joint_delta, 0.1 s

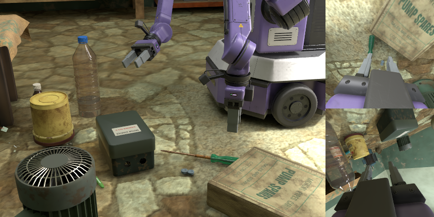R joints 112 15 44 103 163 -34 -16, 572 84 224, 61 72 -34, -71 68 18, 50. L joints 142 6 -47 123 55 -40 83, 307 497 165, -1 -1 -100, 41 91 -1, 44. Torso joints 12. Camera 619 1444 661, -11 -90 -42, -99 12 -1

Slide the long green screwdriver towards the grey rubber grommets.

done
